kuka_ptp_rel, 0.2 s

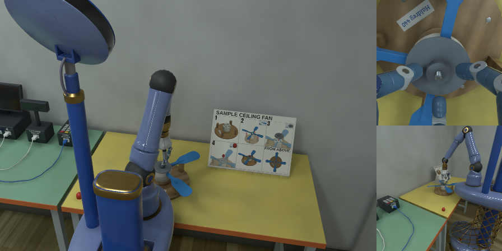R joints 29 21 31 131 -19 32 -13, 396 -8 133, 0 1 -100, 88 47 1, 43, tips 0 -30 146, 25 15 146, -26 15 146. Torso joints 595. Base. Camera -931 -302 1210, 83 11 -54, 16 -99 4

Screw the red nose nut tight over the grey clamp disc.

PTP_REL {A1 1.60, A2 -4.55, A3 3.23, A4 1.60, A5 2.06, A6 -1.19, A7 -4.28}
GRIP(45.5)
